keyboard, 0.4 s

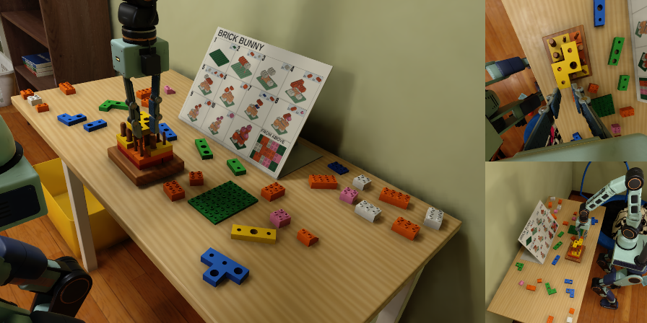R -183 391 746, 0 100 -1, 77 1 64, 28. Base. Camera 539, 4 53 85, 100 -7 0

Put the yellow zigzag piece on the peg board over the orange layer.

> a2 f2 x8
